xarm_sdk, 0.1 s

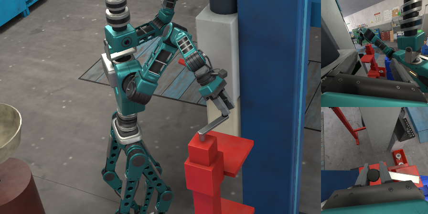R 288 -639 1317, 38 -43 -82, -75 -66 0, 28. L 330 87 1429, -38 -92 -7, -84 38 -39, 94. Camera -272 -2084 2467, 17 79 -58, 95 -29 -11
right.set_servo_cartesian([287.5, -639.2, 1316.9, 179.7, -35.2, -48.2])
right.set_gripper_position(257)
left.set_servo_cartesian([330.1, 87.4, 1428.5, -99.9, -66.9, 166.7])
left.set_gripper_position(850)

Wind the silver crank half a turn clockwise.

right.set_servo_cartesian([294.5, -691.6, 1317.7, 180.2, -37.0, -52.5])
right.set_gripper_position(201)
left.set_servo_cartesian([329.4, 86.3, 1428.8, -100.0, -66.8, 166.8])
